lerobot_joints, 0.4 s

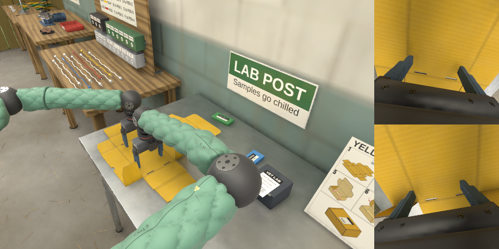R joints 104 16 -107 96 102 -76 -3, 747 113 36, -1 0 -100, 98 -19 -1, 99. L joints 92 49 -93 100 91 -88 -50, 805 258 31, 0 0 -100, -98 20 0, 100. Torso joints 477. Base. Camera 245 -524 787, 62 53 -59, 64 -77 -1
{"right_j1.pos": 104.1, "right_j2.pos": 15.6, "right_j3.pos": -106.8, "right_j4.pos": 95.5, "right_j5.pos": 102.4, "right_j6.pos": -75.8, "right_j7.pos": -2.9, "right_grip.pos": 90, "left_j1.pos": 92.3, "left_j2.pos": 48.6, "left_j3.pos": -92.9, "left_j4.pos": 100.4, "left_j5.pos": 90.8, "left_j6.pos": -88.4, "left_j7.pos": -50.0, "left_grip.pos": 91, "t1.pos": 477.2, "forward.pos": 0.0, "left.pos": 0.0, "turn_left.pos": 0.0}

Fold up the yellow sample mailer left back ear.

{"right_j1.pos": 102.1, "right_j2.pos": 14.7, "right_j3.pos": -107.5, "right_j4.pos": 92.4, "right_j5.pos": 101.0, "right_j6.pos": -75.5, "right_j7.pos": -4.7, "right_grip.pos": 91, "left_j1.pos": 92.3, "left_j2.pos": 47.5, "left_j3.pos": -92.6, "left_j4.pos": 88.9, "left_j5.pos": 91.1, "left_j6.pos": -89.0, "left_j7.pos": -65.2, "left_grip.pos": 59, "t1.pos": 479.4, "forward.pos": -0.1, "left.pos": 0.1, "turn_left.pos": 0.0}
